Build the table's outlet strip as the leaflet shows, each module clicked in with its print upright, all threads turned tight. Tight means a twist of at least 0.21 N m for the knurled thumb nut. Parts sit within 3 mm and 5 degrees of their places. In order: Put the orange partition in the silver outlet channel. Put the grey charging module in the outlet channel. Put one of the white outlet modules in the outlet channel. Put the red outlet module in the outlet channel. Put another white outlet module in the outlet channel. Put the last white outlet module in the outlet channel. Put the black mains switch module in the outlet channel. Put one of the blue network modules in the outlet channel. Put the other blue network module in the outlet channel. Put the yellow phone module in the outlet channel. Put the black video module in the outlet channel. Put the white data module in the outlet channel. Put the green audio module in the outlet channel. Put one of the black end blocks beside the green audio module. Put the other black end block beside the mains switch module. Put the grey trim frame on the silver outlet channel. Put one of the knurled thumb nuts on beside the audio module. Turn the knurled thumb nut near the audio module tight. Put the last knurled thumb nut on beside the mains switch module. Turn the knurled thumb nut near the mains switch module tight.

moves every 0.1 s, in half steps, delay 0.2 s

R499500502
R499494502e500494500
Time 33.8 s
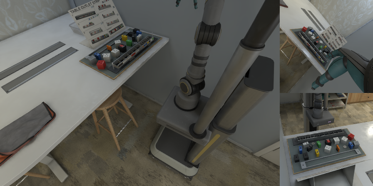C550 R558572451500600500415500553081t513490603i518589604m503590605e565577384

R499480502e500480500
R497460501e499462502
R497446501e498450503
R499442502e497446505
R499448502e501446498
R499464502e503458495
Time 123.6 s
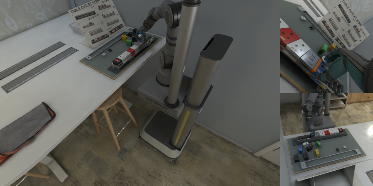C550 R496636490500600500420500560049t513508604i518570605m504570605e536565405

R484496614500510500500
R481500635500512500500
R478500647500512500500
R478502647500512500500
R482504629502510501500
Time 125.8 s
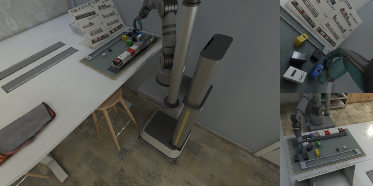C550 R490636533500600500428500570057t513504604i518574605m503574605e532570444

R500538500
R500524500
hold
hold
hold
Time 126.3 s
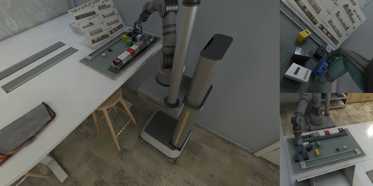C550 R490642533500600500429500570057t513504604i518574605m503574605e533571446

Rt500503500i500496500m500497500
Rt500506500i500494500m500495500
Ri500494500
Rt500505500i500494500m500495500
Rt500505500i500495500m500495500
Ri500495500m500495500
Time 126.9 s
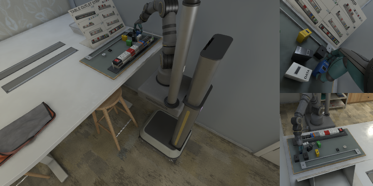C550 R490643533500600500428500570047t513509604i518568605m503570605e533571446

Rt500499500i500501500m500495500
Rt500503500i500499500m501500500
Rt500510499i499495499m500499499
Rt501517498i499490499m500497499
R500498500t501517497i499489498m500495499
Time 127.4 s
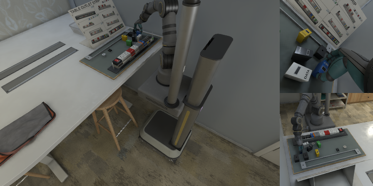C550 R490643533500600500428500570043t513510605i518566605m503566605e533571446

R500482500t501517497i500488498m500493499
R500462500
R499432502
R498414499500504500500
R501422494500516500500
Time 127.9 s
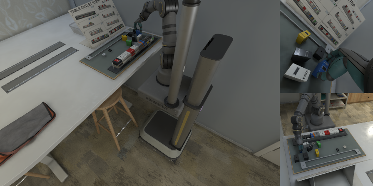C550 R490639533500600500428500570040t513513604i518565605m503566605e533571445

R504444486500534500500
R506474474500560500500
R507490465500580500500
R509498457500594500500
R509498457500600500500
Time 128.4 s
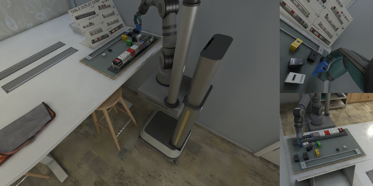C550 R491627530500600499445501584040t513513604i518565605m503566605e532568438

R511498458501602498500
R511498458501604498500
R513498459501604498500
R511498458501604498500
R511500458501602498500
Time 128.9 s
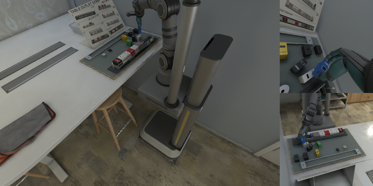C550 R493627521499600499513501599040t513513604i518565605m503566605e530565428

R509500457499602497500
R510500455499602497500
R510500455499602497500
R512500456499604497500
R512502456498604499500
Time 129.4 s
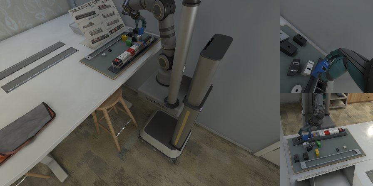C550 R495627511499600500576500564040t513513604i518565605m503566605e526567431

R510502455498602499500
R510502455498602499500
R510502455496602500500
R509500457496602500500
R509502461496592500500
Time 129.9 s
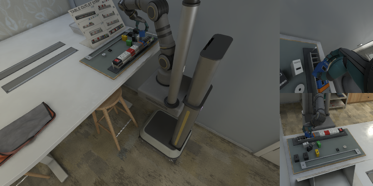C550 R498627502500600502600500496040t513513604i518565605m503566605e519570437

R509502466498578499500
R505510475497552501500
R504514486497530501500
R500512496497514501500
R500506500
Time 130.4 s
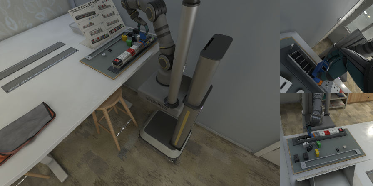C550 R499628495500600500582500443040t513513604i518565605m503566605e517572442

hold
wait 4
R502502501
R501504503503500499500
R502506504
R501508503
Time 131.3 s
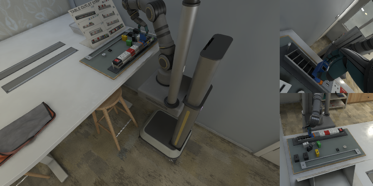C550 R499629495500600500580500440040t513513604i518565605m503566605e517573442

R502510501e506500506
R500512500
R500512500
R500512500
R500512500
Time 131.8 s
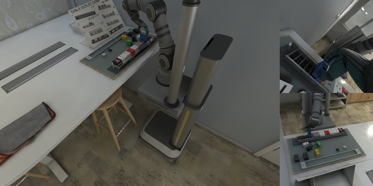C550 R500631495500600501580500440040t513513604i518565605m503566605e518573443

R500512500
R500514500
R499514502
R499512502
R499512502
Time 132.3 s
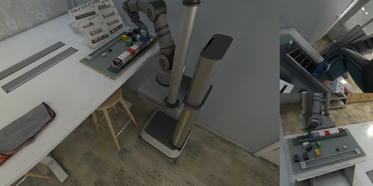C550 R500633495500600501580500440040t513513604i518565605m503566605e518573443

R500512500
R500514500
R499512502
hold
hold
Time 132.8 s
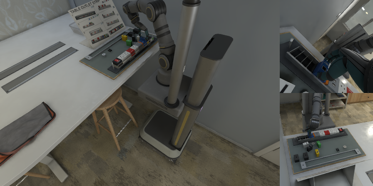C550 R500636495500600501580500440040t513513604i518565605m503566605e518573443

hold
R500512500t501520496i500486498m500492498
R500522500t502532491i499478495m500488497
R500530500t503537487i499475493m501487496
R499532502t503538487i499475493m501486497
R499528502m501487496
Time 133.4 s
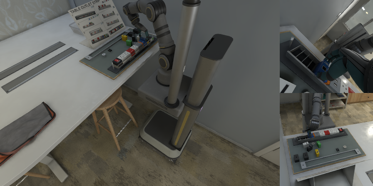C550 R500638495500600501580500440039t513513604i518564605m503565605e517573444

R499522502m500486496
hold
hold
hold
R499506502t501520496i499487498m500493499
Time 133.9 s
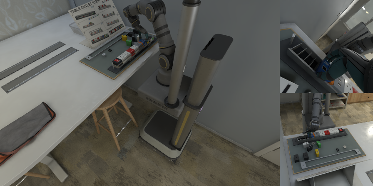C550 R500641495500600501580500440039t513513605i518564605m503565605e517574444

R499502502t501500500i500499500m500499500
R497500501t500499500i500501500m500501500
R497498501t500499500i500502500m500502500
R497482501t500499500i500502500m500502500
R499466502t500498500i500502500m500502500
R496452502500494500500t500492500i500508500m500508500
R494452506500484500500t500493500i499508500m500509500
R484466511498462499500t500496500i499505500m500505500
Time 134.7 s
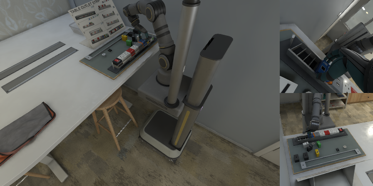C550 R499639495500600501580500440045t513510605i519568605m503568605e517574444

R474482517498438499500m500501500
R464496523498418499500i500499500m500498500
R457500526500406500500
R456500528500400500500
R456500528500398500500
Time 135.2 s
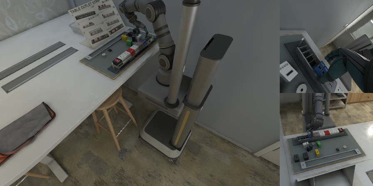C550 R496633497500600500594500466058t513504605i518574605m503575605e516573442

R456500528500398500500
R456500528500398500500t500501500
R455498529502398501500
R456498528502400501500
R456500528502400501500
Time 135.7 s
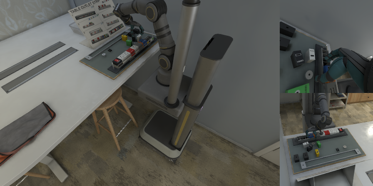C550 R487633503501600500593500537057t513504605i518574605m503574605e517570436

R456500528500400500500
R455500529499398502500
R455500529499398502500
R456500528499398502500
R458500529501398503500
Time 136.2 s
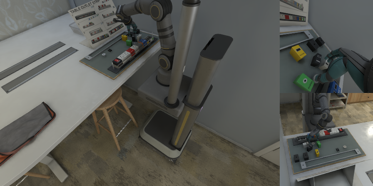C550 R477633508501600500544500590056t513505605i518574605m503574605e523567431

R458500529501398503500
R457498530501398503500
R457498530499400502500
R457498530499402502500e512516558
R462502529500412504500
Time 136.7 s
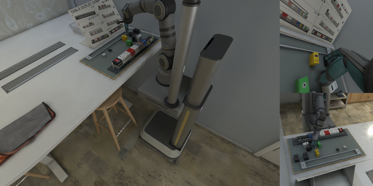C550 R468633514501600500472501596056t513505605i518574605m503574605e526566431

R467504525500426504500
R479510516500450504500
R488516509499472502500
hold
R499508502
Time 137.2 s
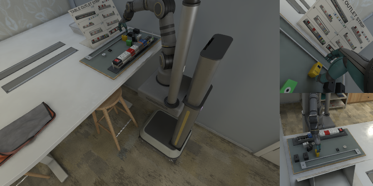C550 R460634519501600500423500563056t513505605i518574605m503574605e528570443

R500502500499500502500
hold
hold
hold
hold
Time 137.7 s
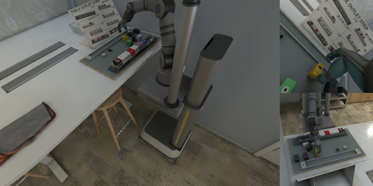C550 R460635519500600500420500560056t513505605i518574605m503574605e528571445

R499518502
R499536502
R500546500
R502540501
R502524501
hold
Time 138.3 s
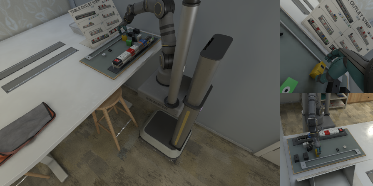C550 R460640519500600500420500560056t513505605i518574605m503574605e528572446

hold
hold
hold
Rt500504500i500496500m500495500
hold
Rt500504500i500495500m500495500
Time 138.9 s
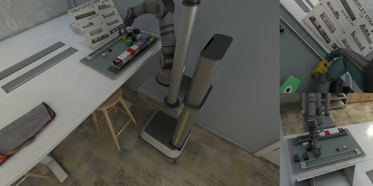C550 R460643519500600500420500560056t513505605i518574605m503574605e528572447

Rt500504500i500495500m500495500
Rt500504500i500495500m500495500
Rt500504500i500495500m500495500
Rt500499500i500495500m500499500
Rt500502500i500498500
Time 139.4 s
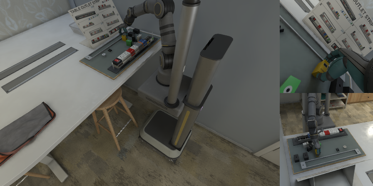C550 R460643519500600500420500560043t513510605i518566605m503566605e528572447

Rt500510499i500496499m500498499
Rt501517498i500492499m500495499
R500490500t501518497i500491498
R500472500t501518497i499489498m500493499
R500444500i499488498
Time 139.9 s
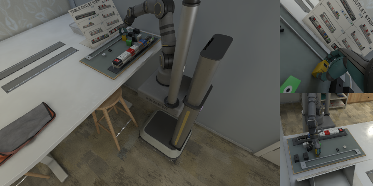C550 R460643519500600500420500560041t513512605i518565605m503565605e528572447

R503418499m500492498
R516416493
R542436480
R577462464
R612484447
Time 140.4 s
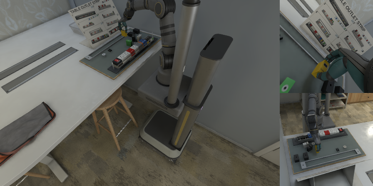C550 R461630519500600500420500560040t513512605i517564605m503565605e529570443

R637494437
R650500430
R644502432
R630502437
R600506452
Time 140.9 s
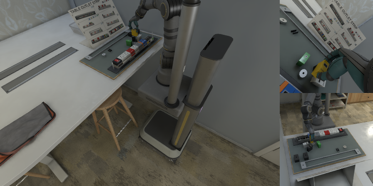C550 R486627507500600501420499560040t513512605i517564605m503565605e534564424

R564512470
R531514486
R512510495
hold
hold
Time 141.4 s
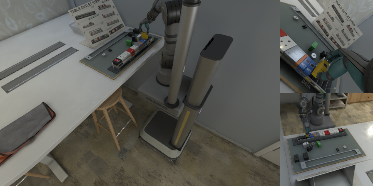C550 R502629499499600500420499560040t513512605i517564605m503565605e533564410

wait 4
R498502503
R498504503498498499500
R498506503
R498510503
R499512502
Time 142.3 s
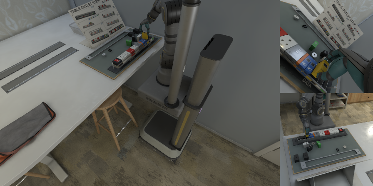C550 R502629499500600500420500560040t513512605i517564605m503565605e533564410

R499514502
R499514502
R499514502
R500516500
R500516500
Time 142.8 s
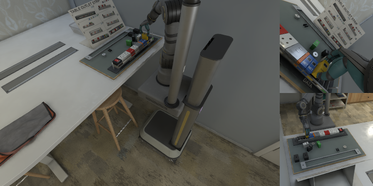C550 R502632499500600499419501559040t513512605i517564605m503565605e533564412

R500516500
R499514502
R499514502
R499514502t499517497m501493499
R499514502
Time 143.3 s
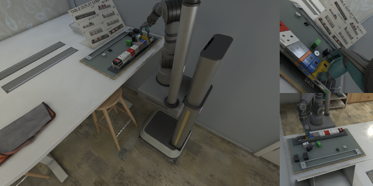C550 R502635499500600499419501559040t513512605i517564605m503565605e534564412

hold
hold
hold
R500512500t502521496i500486498m500492498
R500522500t503533490i500479494m500488496
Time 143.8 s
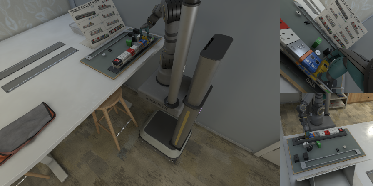C550 R502637499500600499419501559040t512512604i517564605m504565605e534564413

R500530500t504537487i499476493m500486496
R500532500t504538486i499475492m500485495
R499528502m500485496
R499522502
R499518502
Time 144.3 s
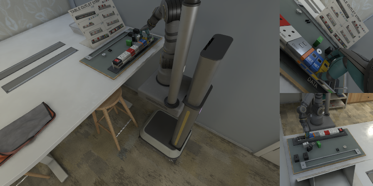C550 R502640499500600500419500559039t512513604i517564605m503564605e534564414

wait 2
R499508502t503530492i500481495m501489497
R499502502t501511499i500493499m500496499
R499500502t500499500i500501500m500501500
R499496502t500499500
R500482500t500499500i500502500m500502500
